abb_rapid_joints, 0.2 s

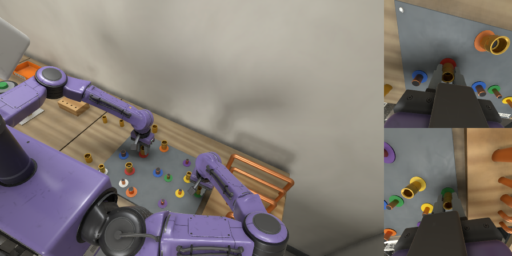R joints 116 73 38 118 -75 -74 64, 408 -333 902, 0 0 -100, 0 -100 0, 21. L joints 92 11 67 86 -64 -80 97, 473 -14 903, 0 0 -100, 0 -100 0, 28. Torso joints 824. Base. Camera -39 -369 1741, 66 18 -73, 40 -91 14
T_ROB_R: MoveAbsJ [116.3,72.6,38.1,118.4,-75.4,-74.1,64.3], vmax, fine, tool0;
T_ROB_R: g_MoveTo 21.3;
T_ROB_L: MoveAbsJ [92.1,10.9,66.6,86.3,-63.8,-79.7,96.8], vmax, fine, tool0;
T_ROB_L: g_MoveTo 28.2;
Set_torso [824.5];
Set_base [0.0,0.0,0.0];

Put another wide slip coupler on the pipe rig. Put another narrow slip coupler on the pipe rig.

T_ROB_R: MoveAbsJ [116.1,72.5,38.0,118.3,-75.8,-73.7,64.3], vmax, fine, tool0;
T_ROB_R: g_MoveTo 36.3;
T_ROB_L: MoveAbsJ [91.9,10.9,66.5,86.3,-64.0,-79.5,96.8], vmax, fine, tool0;
T_ROB_L: g_MoveTo 43.2;
